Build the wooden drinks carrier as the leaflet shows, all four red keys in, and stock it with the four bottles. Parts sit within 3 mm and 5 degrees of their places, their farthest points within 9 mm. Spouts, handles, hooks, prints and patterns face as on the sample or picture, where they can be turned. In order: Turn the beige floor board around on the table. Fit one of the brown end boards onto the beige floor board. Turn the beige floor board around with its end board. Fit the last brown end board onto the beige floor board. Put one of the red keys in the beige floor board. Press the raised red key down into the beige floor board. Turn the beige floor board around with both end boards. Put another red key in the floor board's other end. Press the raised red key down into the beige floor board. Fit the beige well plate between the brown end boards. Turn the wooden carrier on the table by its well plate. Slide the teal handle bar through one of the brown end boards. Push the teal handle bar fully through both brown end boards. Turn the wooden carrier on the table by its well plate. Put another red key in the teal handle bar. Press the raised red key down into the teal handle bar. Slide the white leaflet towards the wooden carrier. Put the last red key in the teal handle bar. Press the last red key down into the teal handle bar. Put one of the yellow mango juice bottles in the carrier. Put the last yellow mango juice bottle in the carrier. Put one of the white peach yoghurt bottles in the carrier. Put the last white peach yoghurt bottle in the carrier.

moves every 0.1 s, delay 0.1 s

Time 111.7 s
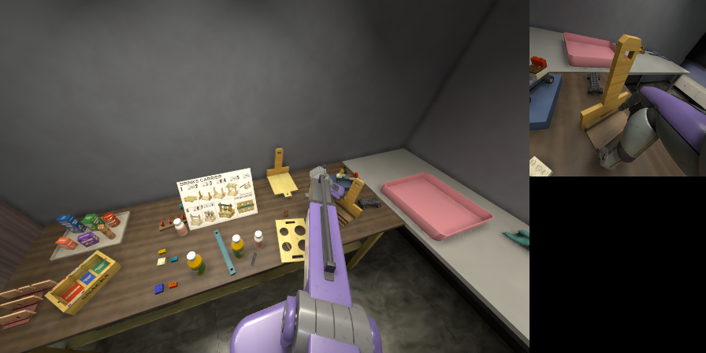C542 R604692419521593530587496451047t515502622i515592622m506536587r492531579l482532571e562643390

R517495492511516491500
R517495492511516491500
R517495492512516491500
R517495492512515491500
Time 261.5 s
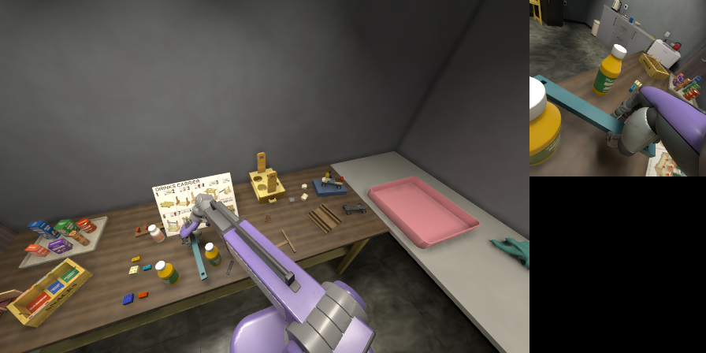C542 R415703353509598485413500451020t515528622i523564623m506564623r492528566l483530558e449649359

Rr500500497
hold
R501492501500501500500
R502479503500503499500
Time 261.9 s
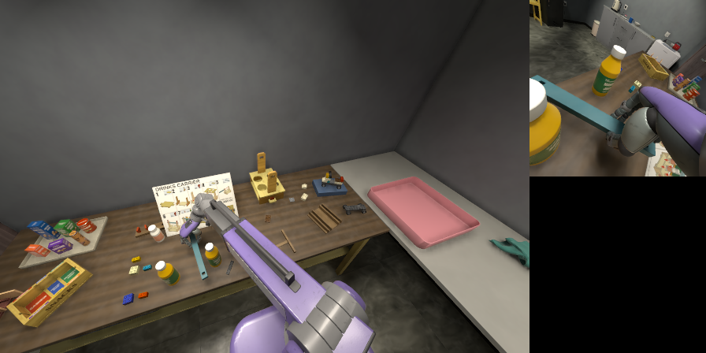C542 R415703353509598485413500451020t515528622i524563623m506564623r492528564l483531557e449649359

R504465509501507498500
R506456515502512496500
R509454521503517495500
R510458523503519494500
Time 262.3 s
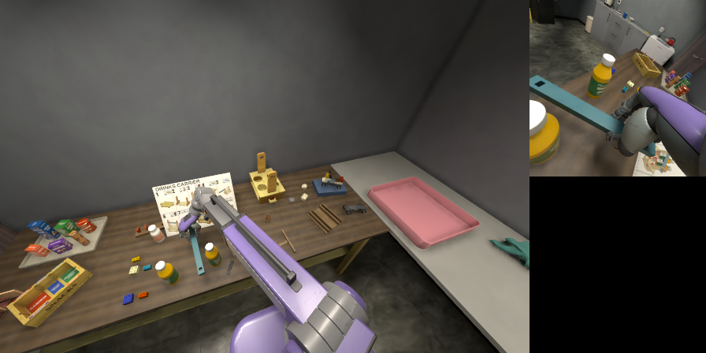C542 R416692357510598485409503459020t515528622i524563623m506564623r492528564l483531557e451639360

R511463525503520494500
R511467524503520495500
R513470524504520495500
R514472524503521496500
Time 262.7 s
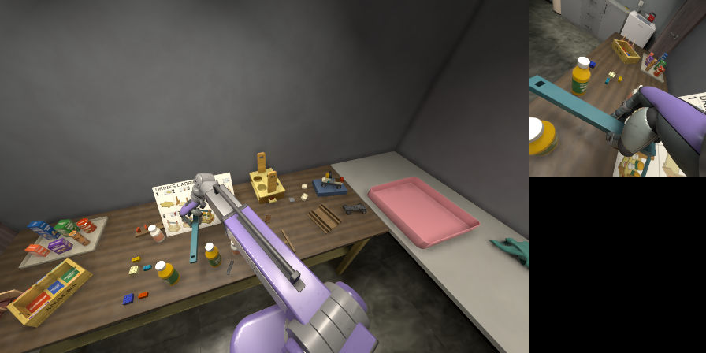C542 R419677366514598486402512484020t515528622i524563623m506564623r492528564l483531557e455625362

R514473524503521496500
R514473524503521497500
R515475524503520497500t504524491
R517476524502521497500
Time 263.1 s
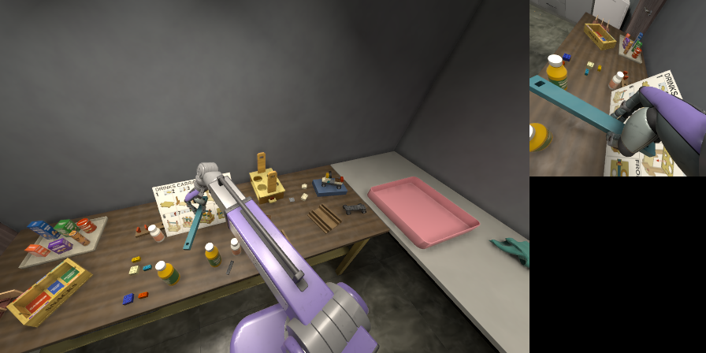C542 R425667376515598486402517513020t515528622i524563623m506564623r492528564l483531557e460615363

R518476523502521498500
R518476522502521498500
R519477521503521499500
R519478521502521499500
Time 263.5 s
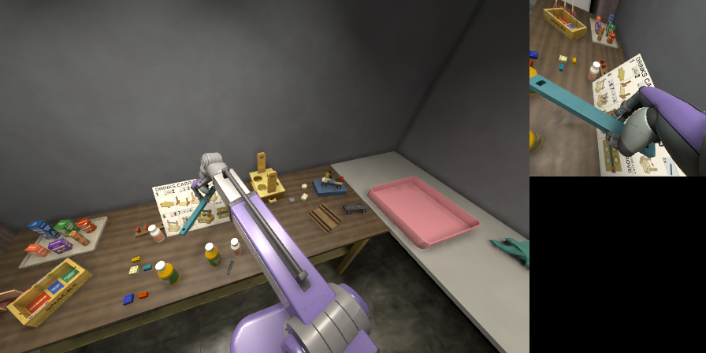C542 R431657385514598484411520541020t515528622i524563623m506563623r492528564l483531557e465606364

R520478520502521500500
R521479521502521500500
R522480519502521500500
R522481518502521501500
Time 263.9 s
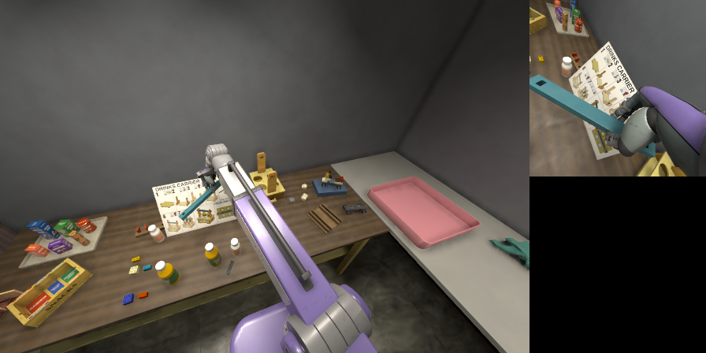C542 R438649393509598483426519565020t515528622i524563623m506563623r492528564l483531557e470599365

R523481518501520501500
R524482517501520501500
R525483517501521501500
R526485515502521502500
